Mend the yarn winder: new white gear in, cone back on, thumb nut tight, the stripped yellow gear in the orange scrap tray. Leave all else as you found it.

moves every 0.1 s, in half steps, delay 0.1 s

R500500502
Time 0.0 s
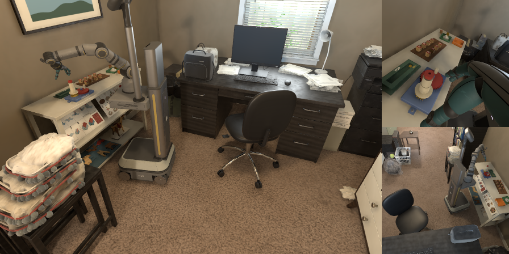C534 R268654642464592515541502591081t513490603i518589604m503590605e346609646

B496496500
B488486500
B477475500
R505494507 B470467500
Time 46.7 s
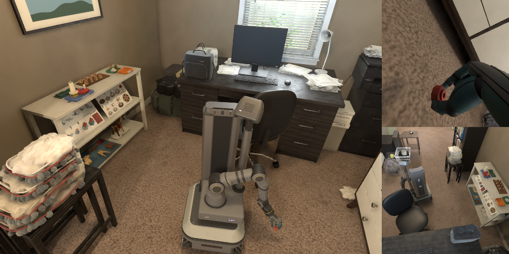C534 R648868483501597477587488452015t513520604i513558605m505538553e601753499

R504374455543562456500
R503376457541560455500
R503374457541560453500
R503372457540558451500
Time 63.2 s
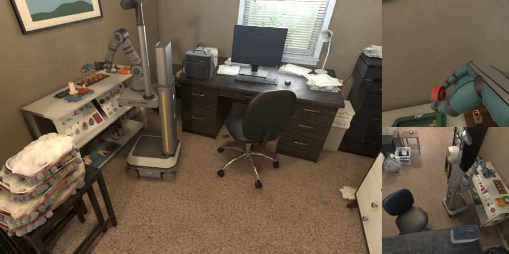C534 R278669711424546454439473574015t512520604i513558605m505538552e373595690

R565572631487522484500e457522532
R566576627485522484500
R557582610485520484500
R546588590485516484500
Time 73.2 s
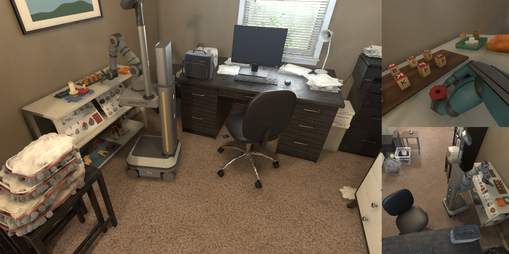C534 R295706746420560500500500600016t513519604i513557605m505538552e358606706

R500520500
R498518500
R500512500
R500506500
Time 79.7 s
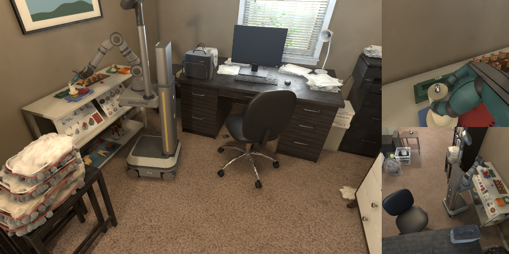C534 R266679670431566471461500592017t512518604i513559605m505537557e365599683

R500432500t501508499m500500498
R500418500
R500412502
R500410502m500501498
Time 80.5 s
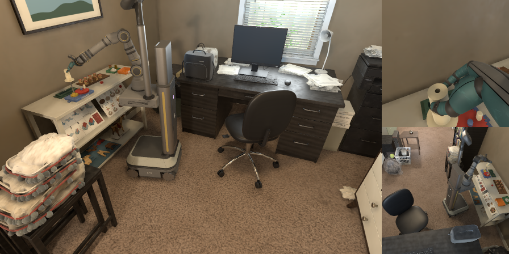C534 R266651668431566470460500592017t512518605i513559605m505538553e379594684

R454552398500486500500
R452574395500484500500
R457590400498482500500
R460598407498482500500
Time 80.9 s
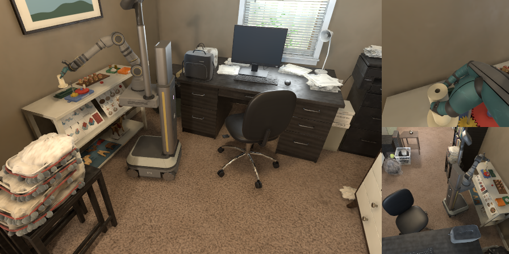C534 R258660651434566465453500588017t512518605i513559605m505538553e368598681

R467604422498484500500
R474602440500486500500
R483596460500488500500
R490586477
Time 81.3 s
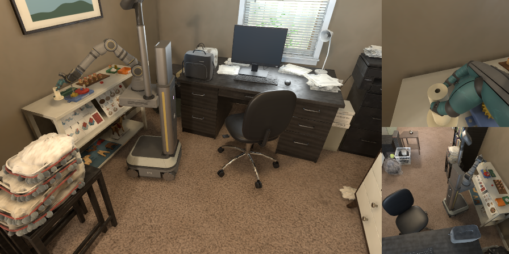C534 R253678637438566459445500583017t512518605i513559605m505538553e354607675

R496570490498496502500
R497554496
R500536500500498500500
R500522502
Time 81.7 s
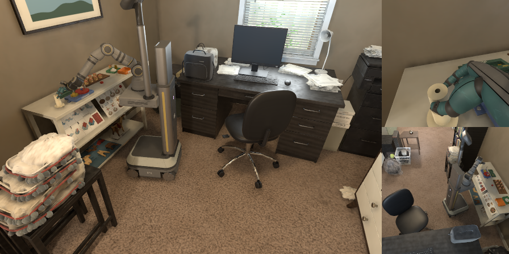C534 R252690634438566457443500582017t512518605i513559605m505538553e348614671

R501510504
hold
hold
hold
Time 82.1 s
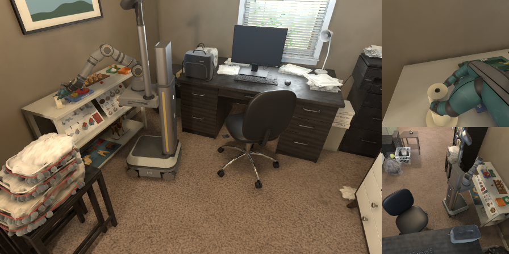C534 R252692635439566457442500582017t513518605i513559605m505538553e347615671

hold
Rt500504499i500496499
Rt500499500i500501500
hold
R500496502t500498500i500501500
R503492504t500498500i500502500
R509488507t500497500i500503500
R516482513t500495500i500507500m500499504
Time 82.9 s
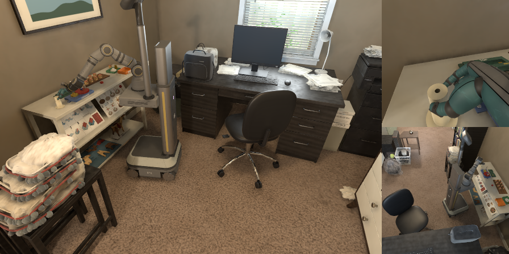C534 R252692635439566457442500582021t513516605i512561605m505538553e347615671

R526476522m500500505
R545458537498502500500m500500505
R566446556498504502500m500500505
R586448579498508502500m500500504
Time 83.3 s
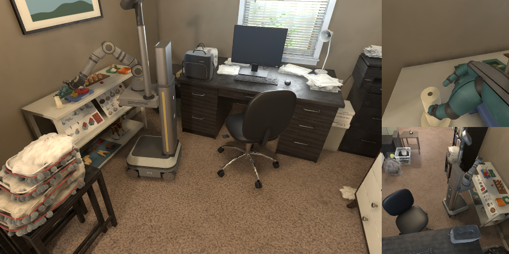C534 R256688638439566457442500582028t513511605i512567605m505537557e352610673

R596462597500512502500m500500503
R600486611500516500500m500500502
R595506618500518500500
R585530621498520500500
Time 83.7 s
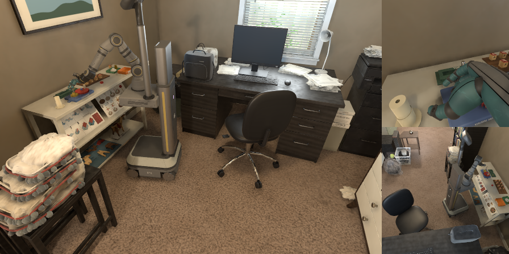C534 R272680653435565460447500585029t513511605i512568605m505537562e367598680

R566546615498518502500
R514560581498516502500
R462566539500512500500
R429560502500510500500
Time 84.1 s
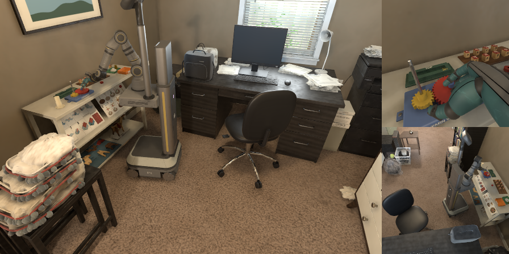C534 R284687673430563467457500590029t513511605i512568605m505537562e371596683

R429546486
R442530479
R454520481
R465514486
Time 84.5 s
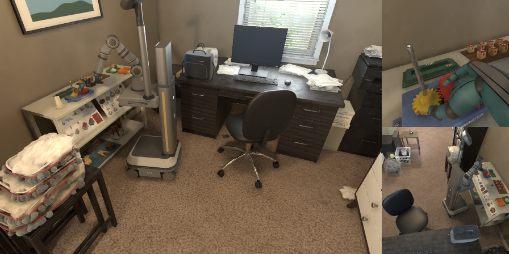C534 R272696672429563470461500592029t513511605i512568605m505537562e357604681

R472510489
R483506493
R491502497
hold
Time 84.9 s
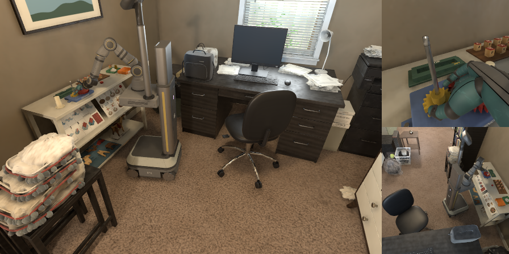C534 R266699669429563470461500592029t513511605i512568605m505537562e353607680

hold
Rt500503500i501497500
Rt500509500i501491500
Rt500512500i500488500
Rt500512500i500488500
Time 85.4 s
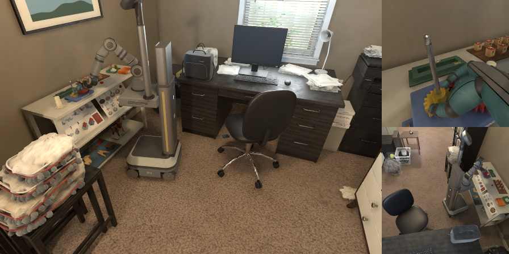C534 R266699669429563470461500592021t513516605i513562605m505537562e353608680

Rt500511500i500489500
Rt500504500i500497500
Rt500502499i501496499
Rt501506497i502492497m500500497
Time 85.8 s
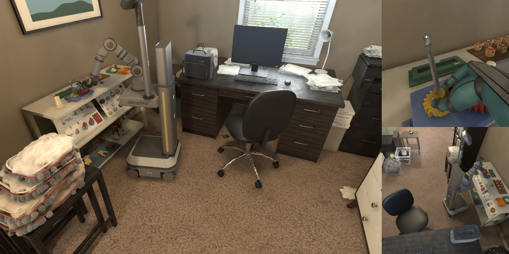C534 R266699669429563470461500592010t513523605i512555606m505537562e353608680

Ri501492497
Rt501509498i501490497
Rm500500497
R500500500
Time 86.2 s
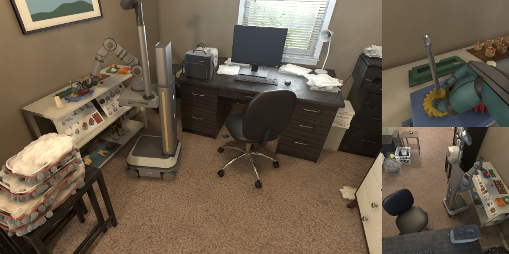C534 R266699670429563470461500592009t513523604i513554605m506537559e353608680

R500500498t501509498m500500497
Ri502490498m500500497
hold
Rm500500498
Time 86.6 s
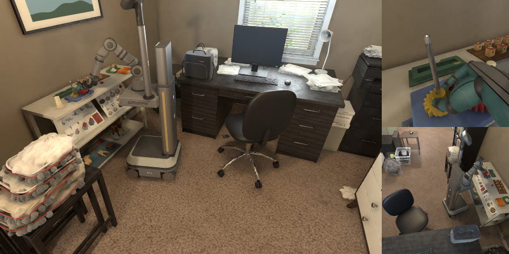C534 R266699669429563470461500592009t513524604i513555606m506537556e353608680

hold
Ri501489497m500501498
R500486500
R500464500
R500438500
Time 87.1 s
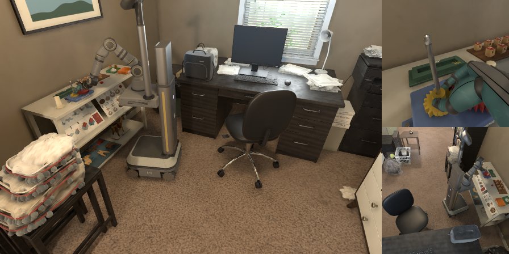C534 R266698669429563470461500592010t513524604i513555606m506538553e353607680

R500420500
R500410500
R500404500
R500402500
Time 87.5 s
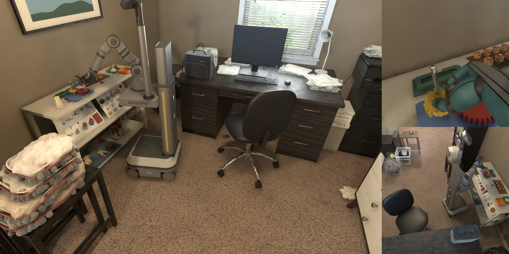C534 R266686669429563470461500592010t512524604i513554606m506538553e361602681

R498404500
R504404510500502500500
R511404527500504500500
R526422560500510500500
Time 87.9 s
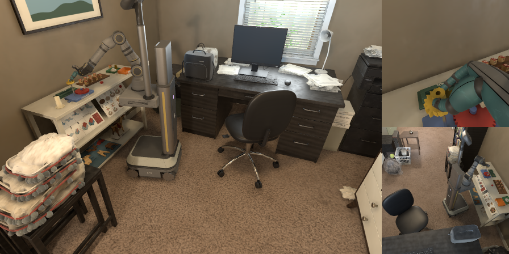C534 R267669669429563470461500592010t513524604i513554606m506538553e371596683

R543460598500516500500
R556496626500522500500
R560516640500526500500
R560522640500530500500
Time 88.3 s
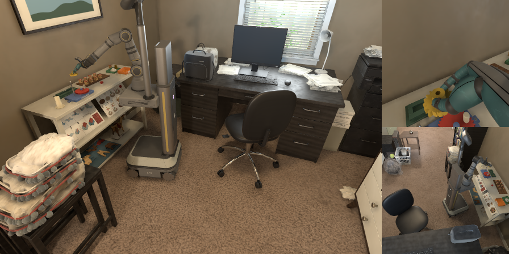C534 R273660684426563476469500595010t513524604i513554606m506538553e383593685

R560524640500532500500
R562524640500534500500
R562524640500536498500
R562524640500540498500
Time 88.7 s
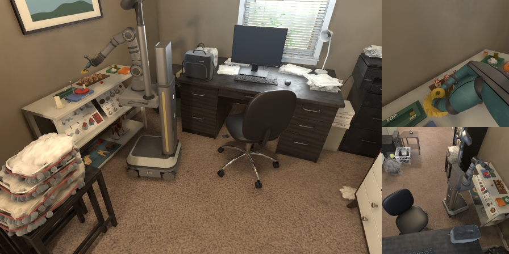C534 R284664709423563490487500599010t513524604i513554606m506538553e390592687

R560524638500542500500
R560522638500542500500
R560522638500542500500
R560522638500542500500
